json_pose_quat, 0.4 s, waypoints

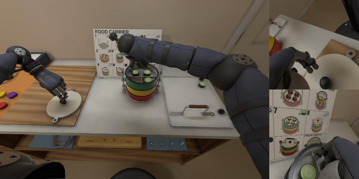R 607 112 1008, 10 17 -98, 86 -51 0, 31, tips 16 14 124, 15 76 125, 7 43 74, -10 41 64, -22 40 57. L 393 464 942, 0 0 -100, 21 98 0, 43, tips 15 -18 124, 24 -76 125, 6 -76 125, -10 -40 66, -21 -39 60. Base. Head 12 48. Camera 128 17 1381, 66 14 -74, 21 -98 0
{"right": {"position": [0.607, 0.112, 1.008], "rotation": [0.051, -0.866, -0.490, -0.088], "gripper": 0.031, "thumb": [0.016, 0.014, 0.124], "index": [0.015, 0.076, 0.125], "middle": [0.007, 0.043, 0.074], "ring": [-0.010, 0.041, 0.064], "little": [-0.022, 0.040, 0.057]}, "left": {"position": [0.393, 0.464, 0.942], "rotation": [0.001, -0.105, -0.995, 0.002], "gripper": 0.043, "thumb": [0.015, -0.018, 0.124], "index": [0.024, -0.076, 0.125], "middle": [0.006, -0.076, 0.125], "ring": [-0.010, -0.040, 0.066], "little": [-0.021, -0.039, 0.060]}, "base": [0.000, 0.000, 0.000], "head": [0.210, 0.836]}

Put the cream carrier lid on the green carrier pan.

{"right": {"position": [0.618, 0.065, 1.074], "rotation": [0.062, -0.815, -0.570, -0.084], "gripper": 0.028, "thumb": [0.015, 0.017, 0.124], "ring": [-0.010, 0.040, 0.066], "little": [-0.021, 0.039, 0.059]}, "left": {"position": [0.392, 0.464, 0.942], "gripper": 0.044, "thumb": [0.015, -0.017, 0.124], "middle": [0.006, -0.077, 0.125], "little": [-0.021, -0.039, 0.059]}}
